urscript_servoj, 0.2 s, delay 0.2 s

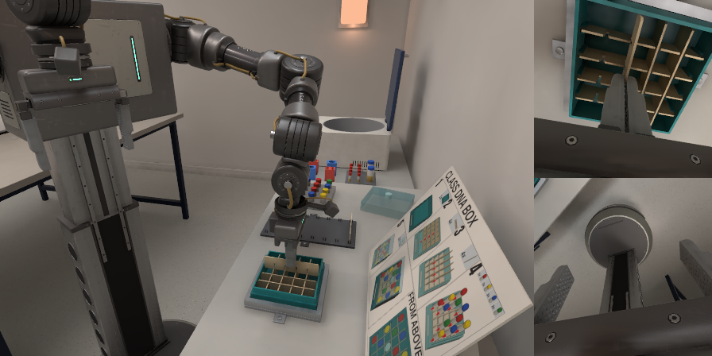R joints 139 19 -125 134 -47 22 -156, 380 -161 1242, 0 0 -100, -8 -100 0, 110. L joints 76 15 -104 77 -70 -9 -5, 541 143 930, 0 0 -100, 41 -91 0, 1. Torso joints 907. Base. Camera 895 -341 1391, -60 70 -39, 76 65 -3
servoj([2.4190, 0.3375, -2.1885, 2.3449, -0.8256, 0.3914, -2.7287]) # right
rq_move(0) # right
servoj([1.3328, 0.2664, -1.8109, 1.3356, -1.2266, -0.1541, -0.0791]) # left
rq_move(253) # left
set_torso([0.907])
set_base([0.000, 0.000, 0.0000])

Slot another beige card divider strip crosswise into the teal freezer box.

servoj([1.2876, 0.2469, -1.8311, 1.2651, -1.1772, -0.1659, -0.1280]) # left
rq_move(255) # left
